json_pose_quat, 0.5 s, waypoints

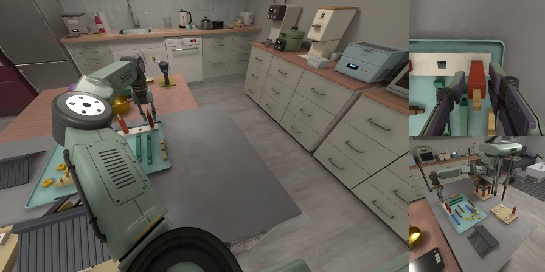R 885 61 884, -1 0 -100, 3 -100 0, 33. Base. Camera 234 -25 1331, 68 -21 -70, -30 -95 0
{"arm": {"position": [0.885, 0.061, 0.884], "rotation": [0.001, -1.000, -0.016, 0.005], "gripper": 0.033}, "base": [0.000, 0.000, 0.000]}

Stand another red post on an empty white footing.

{"arm": {"position": [0.885, 0.062, 0.883], "rotation": [0.001, -1.000, -0.016, 0.004], "gripper": 0.011}}
